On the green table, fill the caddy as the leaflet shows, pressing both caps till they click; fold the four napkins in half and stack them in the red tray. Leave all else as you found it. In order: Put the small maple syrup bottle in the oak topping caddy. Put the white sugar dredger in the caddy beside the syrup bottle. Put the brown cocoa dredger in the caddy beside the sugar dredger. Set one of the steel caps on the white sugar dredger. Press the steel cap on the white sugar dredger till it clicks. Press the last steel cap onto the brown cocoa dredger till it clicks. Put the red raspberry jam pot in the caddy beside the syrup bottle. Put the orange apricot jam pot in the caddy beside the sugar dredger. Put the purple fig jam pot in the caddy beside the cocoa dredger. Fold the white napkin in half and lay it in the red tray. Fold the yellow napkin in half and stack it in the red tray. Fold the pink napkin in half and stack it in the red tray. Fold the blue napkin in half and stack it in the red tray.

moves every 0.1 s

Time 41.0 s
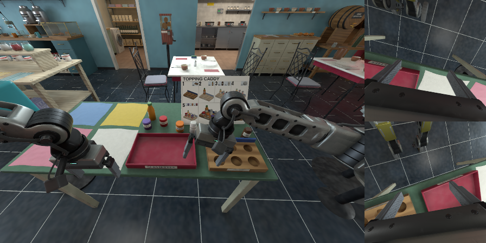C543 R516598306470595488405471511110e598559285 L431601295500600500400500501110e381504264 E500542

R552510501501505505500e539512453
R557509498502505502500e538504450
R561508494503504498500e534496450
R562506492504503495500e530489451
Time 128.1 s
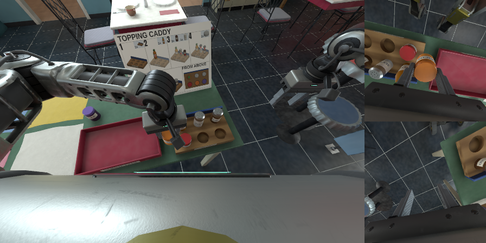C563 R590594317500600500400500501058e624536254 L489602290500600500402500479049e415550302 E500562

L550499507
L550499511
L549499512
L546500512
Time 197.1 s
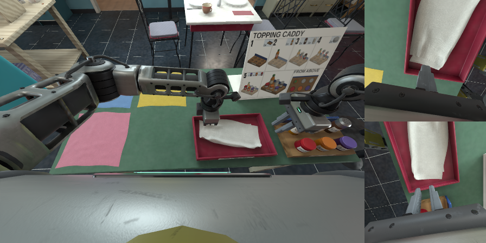C563 R583603296493600500497500600020e627529239 L524617308503600500500500400000e450555305 E500562

L520518489501502502500
L512522494501502501500
L505522498500501501500
L501519499500501501500
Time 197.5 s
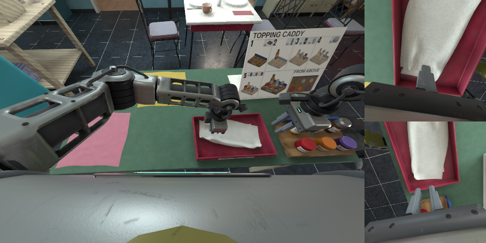C563 R583603296493600500497500600020e627529239 L530626305500600500497500400000e459558302 E500562

L500514499
L500510500
hold
L500502500
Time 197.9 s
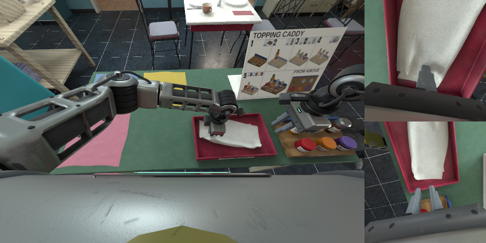C563 R583603296493600500497500600020e627529239 L530631304500600500496500400000e459560301 E500562

L500500500
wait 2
L500501500
L500502500
L500502500
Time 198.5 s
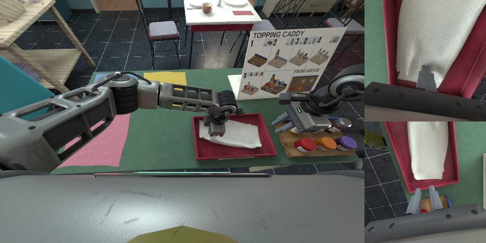C563 R583603296493600500497500600020e627529239 L530631304500600500496500400000e459561301 E500562

L500502500
L500502500
L500503500
hold
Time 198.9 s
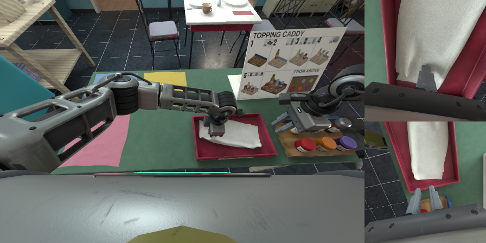C563 R583603296493600500497500600020e627529239 L530632304500600500496500400000e460561300 E500562

L500502500
L499503497500498500500
L499503494500497500500
L498504493500496500500
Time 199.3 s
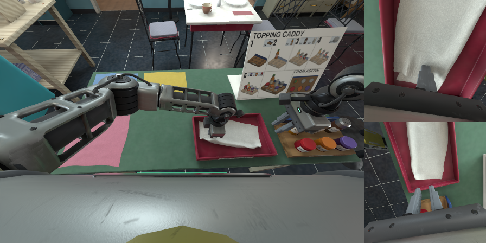C563 R584603296493600500497500600020e627529239 L530633303500600501499501400000e459562300 E500562

L497503492500496500500
L497503491499496501500
L497503492499495501500
L498502491499495500500
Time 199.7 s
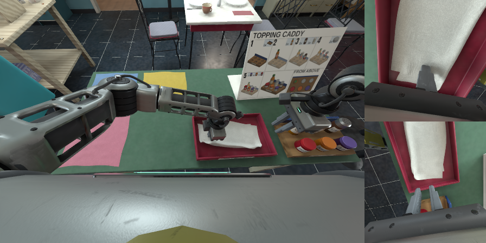C563 R583603296493600500497500600020e627529239 L529633300500600500506500400000e459562300 E500562

L498502491500496500500
L498502492500496500500
L498502492500496500500
hold
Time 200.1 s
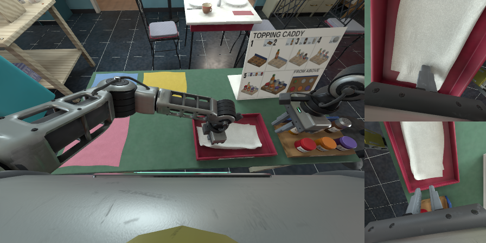C563 R583603296493600500497500600020e627529239 L528633298500600501511501401000e458563300 E500562

hold
hold
hold
L499491499
L497478500
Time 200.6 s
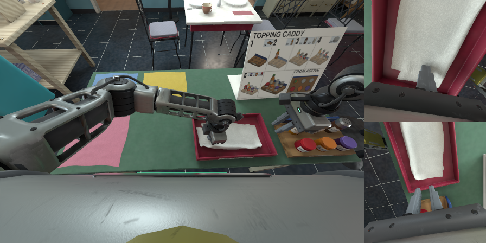C563 R583603296493600500497500600020e627529239 L528630297500600500512500401000e457563300 E500562

L491466507
L482462513499500500513
L469473521499501499500
L459487528500503498533
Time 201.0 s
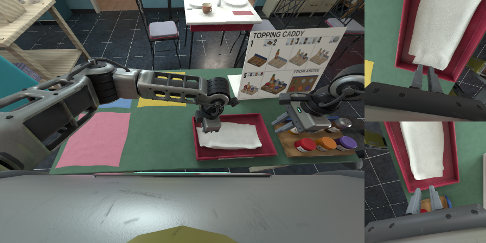C563 R583603296493600500497500600020e627529239 L518617304501600500510500401027e448556305 E500562

L454494531500504497500
L455494530500504497517
L461495526500504498500
L468497522500503498500
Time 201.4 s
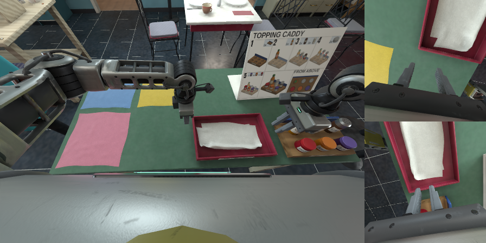C563 R584603296493600500497500600020e627529239 L500615316506600500504500400050e428552306 E500562

L476498517
L483498512500501499500
L491499506
hold
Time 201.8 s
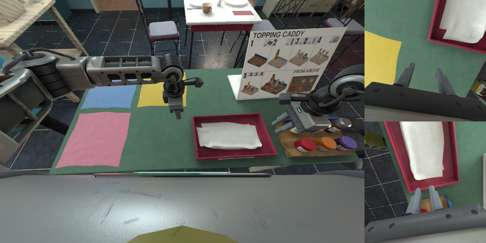C563 R583603296493600500497500600020e627529239 L494614321507600500503500400050e420550304 E500562

L500500500
hold
R500500501500500500494 L501500500500500500484
R499503503 L504500498
R499505506500500501493 L509501496500500498470
R498508510500501503500 L514501493500500496500
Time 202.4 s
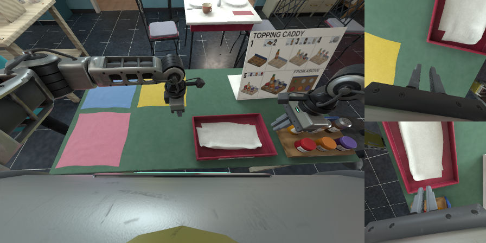C563 R583604298492600500497500600007e627530241 L496614320508600500503500400018e421551305 E500562

R498511513500501505493 L519501491500500494488
R497515517500500507500 L525501489500500491500
R497517519500500509500 L529501487501500489495
R497519519500500510500 L530501486501500489500
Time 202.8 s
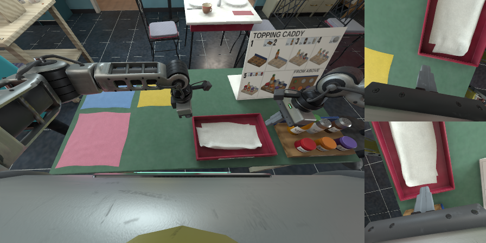C563 R582610305482598499497500600000e626535245 L506614315520598500503500400000e424554304 E500562

R497521517500500509500 L529502486501500489500
R497524512500500508500e496512512 L526510488500500490500
R498525508500500506500 L522518490500500492500
R500523505500500503500 L513523494
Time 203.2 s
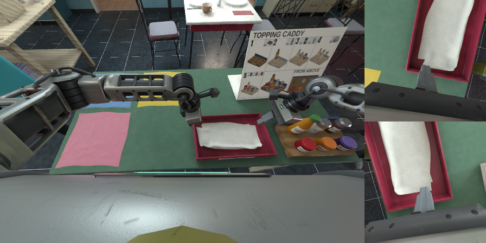C563 R581620310470596499497500600000e624541250 L517618310534594501503500400000e427560302 E500562

R500521501500500501500 L505523498500500498500
R500518499 L501521500
R500515499 L500518499
R500511500 L500514500
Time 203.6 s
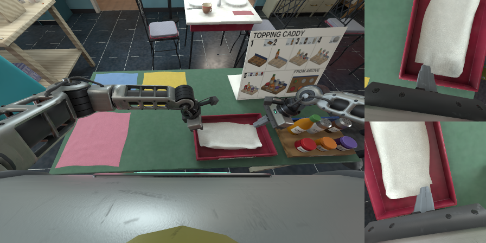C563 R581628310470595499497500600000e623544251 L519627309536593500503499400000e428565300 E500562

R500508500 L500510500
hold
L499501500
hold
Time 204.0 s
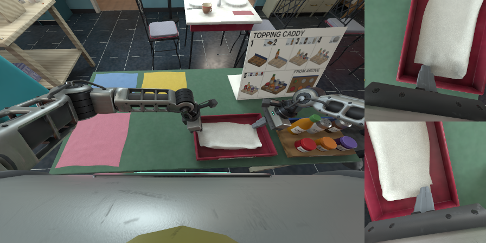C563 R581630310470595499497500600000e623545252 L519630309536593501503499400000e429566299 E500562

hold
hold
R500501500 L501501500
hold
L501502499
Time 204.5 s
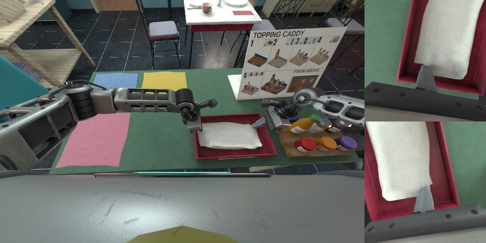C563 R581630310470595499497500600000e623545252 L519630309536593501503499400000e429566299 E500562

L500502500
R500501500 L500502500
hold
L501501500
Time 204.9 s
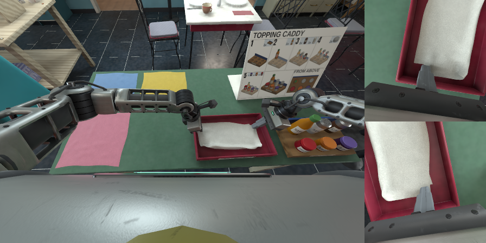C563 R581631310470595499497500600000e623545252 L519631309535593500503499400000e429566299 E500562

R499501500 L501502501
R499501502 L501502503
R499500505 L501502504
R499500507 L501502506
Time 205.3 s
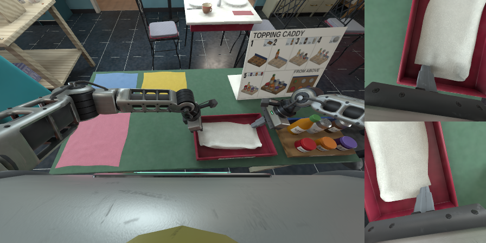C563 R581631311470595499497500600000e623546253 L519632310536593501503499400000e430567299 E500562

R499501506 L501502506
R499501506 L501502507
R499500506 L501502506
R499500506 L501502506
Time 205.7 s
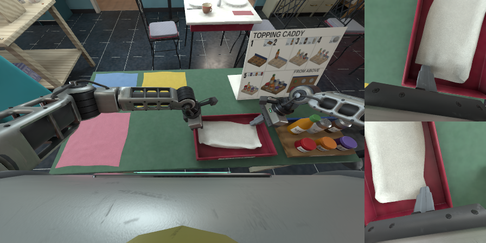C563 R580631314470595499497500600000e622548254 L520632313536593500503499400000e431566299 E500562

R499501505 L501502506
R499501506 L501502507
R499501506 L501502507
R498500506 L500502507
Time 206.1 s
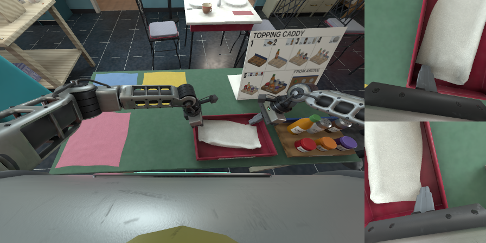C563 R580631317470595499497500600000e621549256 L521632315536593500503499400000e432566300 E500562

R499500506 L500502506
L500502504
hold
hold
R500497500
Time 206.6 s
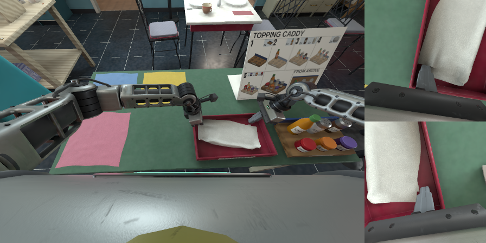C563 R580631318470595499497500600000e620550257 L521632317536593500503499400000e432566300 E500562

R500493499
R501492495
R503493490
R503496486
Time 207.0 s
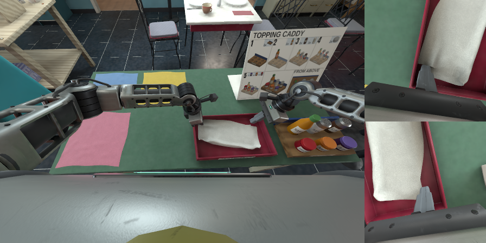C563 R580628316470595499497500600000e622547255 L521632317536593500503499400000e432566300 E500562

R504499484
R504502484
R503505486500499501500
R502507491
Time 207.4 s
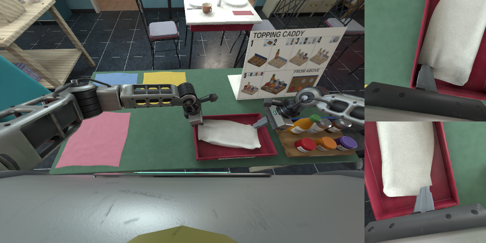C563 R581629310470595499497500600000e624544250 L521632317536593500503499400000e432566300 E500562

R501508497
hold
R500502500
hold
hold
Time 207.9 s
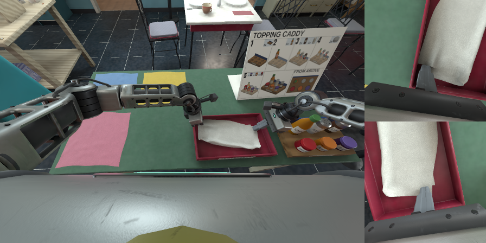C563 R582631308469595499497500600000e623544250 L521632317536593500503499400000e432566300 E500562

hold
hold
R499501501
R499502501
hold
hold
R500501500
R500502500
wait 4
R499503501
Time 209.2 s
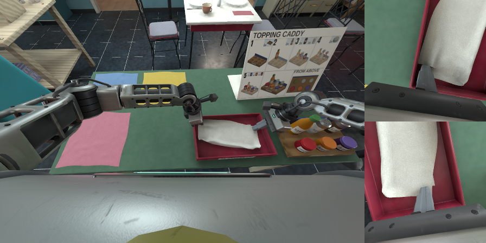C563 R582631308469595499497500600000e623545251 L521632317536593501503499400000e432566300 E500562

R498502504
R498502506500499500500
R498502507500498500500
R498502507500498500500
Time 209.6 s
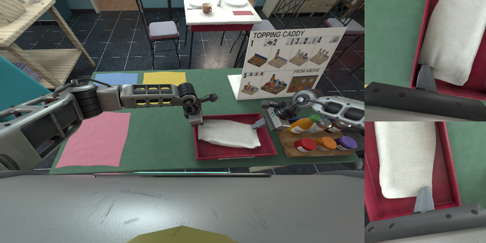C563 R581631310469595499495500600000e623546252 L521632317536593501503500400000e432566300 E500562

R498502507500498500500
R498502507500498500500
R498502507499498500500
R497502507499498500500
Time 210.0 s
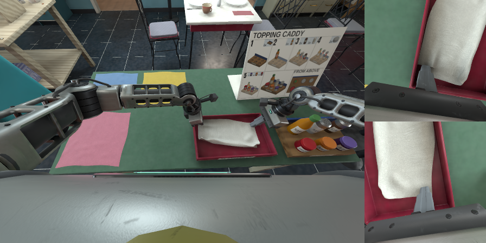C563 R580631313469595497492500600000e622548255 L521632317536593501503500400000e432566300 E500562

R497502507500498500500
R498502506
R498502506500498500500
R498502507
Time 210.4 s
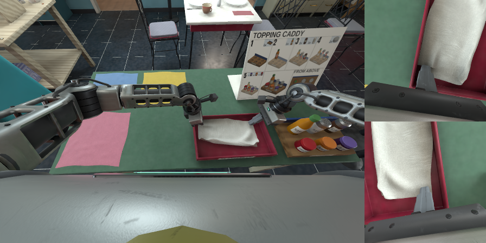C563 R579631316469595497490500599000e620550257 L521632317536593501503500400000e432566300 E500562

R498502508500498500500
R498502507
R498502507500498500500
R498502505
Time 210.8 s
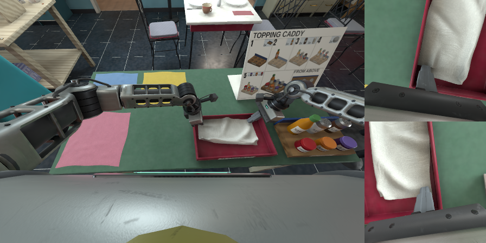C563 R578631319469595496487500599000e619551259 L521632317536593501503500400000e432566300 E500562

R499502503
hold
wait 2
R501502499 L500502499
R502502497 L500503498
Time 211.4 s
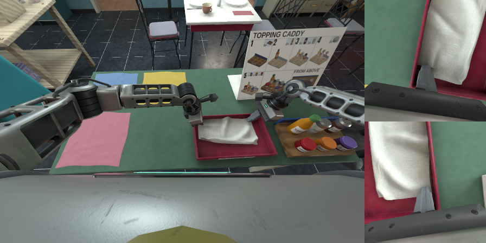C563 R578631319469595496486500599000e619551260 L521632317536593501503500400000e432566300 E500562

R502502496 L500503497
R502502496 L500503496
R502503496 L500503496
R502503495 L500503496
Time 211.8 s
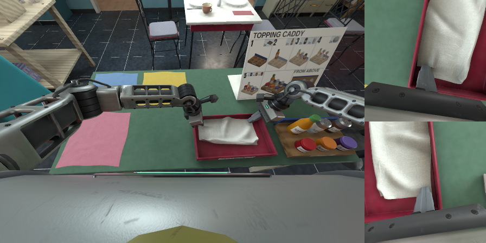C563 R579631318469595496487500599000e619551259 L521632316536593501503500400000e432566300 E500562

R502503495 L500504496
R503503495 L500504496
hold
hold
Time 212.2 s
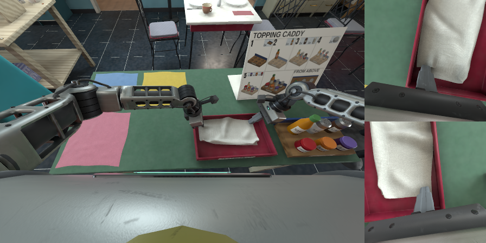C563 R579631317469595496486500599000e620550258 L521632315536593501503500400000e432566300 E500562

hold
R501497498 L499497498
R501489498 L499490498
R499479501 L499479500
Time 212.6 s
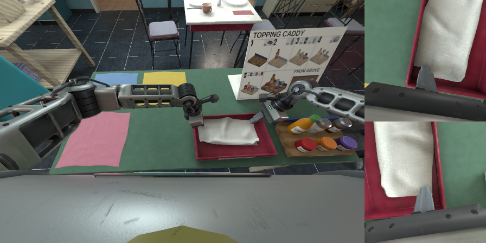C563 R579628316469595496486500599000e620549257 L521629314535594501503499400000e431565300 E500562

R497472502 L495473502
R488471507500501498500 L485473507500500503500
R477473514500502495514 L473476512500500506514
R468478519500503493500 L464483516500500509500
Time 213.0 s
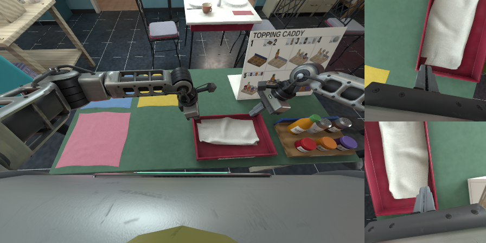C563 R573616321474596497489501599013e620547259 L512618318530595501503500400014e426559303 E500562

R464484521501504491529 L460490518499500511527
R463487522501504490500 L460493519499500512500
R463488522501504490516 L460493519499500512516
R468489519501503492500 L464494517500500510500
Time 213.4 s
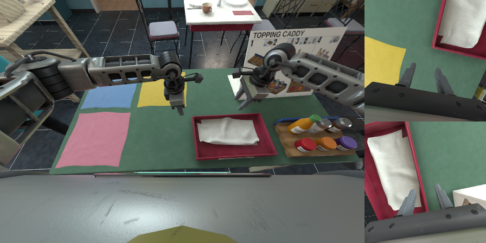C563 R557610330488599499494501600045e612552274 L495614326513599500503500400045e420552304 E500562

R474491515500503494505 L471495513500500507504
R481494511500502496500 L479497510500500505500
R486496508500501498500 L485498507500500504500
R493498504500500499500 L492499504
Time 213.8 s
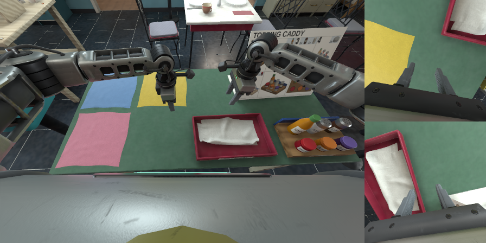C563 R549608335493600499497501600050e604553283 L487613330506600500503500400049e417548304 E500562

hold
R500500500 L500500500
hold
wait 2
R500500500e501502501 L500499500e499502501
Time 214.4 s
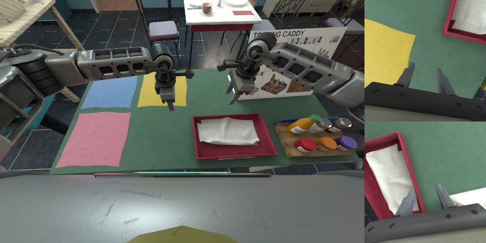C563 R549607335493600499497501600050e603553284 L487613330506600500503500400049e416548304 E500562

Re502505501 Le499505502
R500499500e502509502 Le499508502
Re501510502 L500499500e499508502
Re501512502 Le499510502
